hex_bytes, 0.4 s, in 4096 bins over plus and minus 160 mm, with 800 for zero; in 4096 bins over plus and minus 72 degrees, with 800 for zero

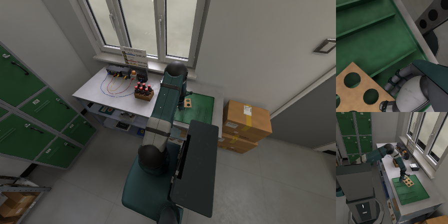R 121 815 659, 3 75 66, 0 66 -75, 22, tips 15 28 124, 24 65 126, 6 65 125. Base. Head -72 54. Camera 1606, 0 81 58, 100 0 0

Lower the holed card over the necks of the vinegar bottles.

7FA8788E6800800800C6F800800800800800800800800800800800800800800
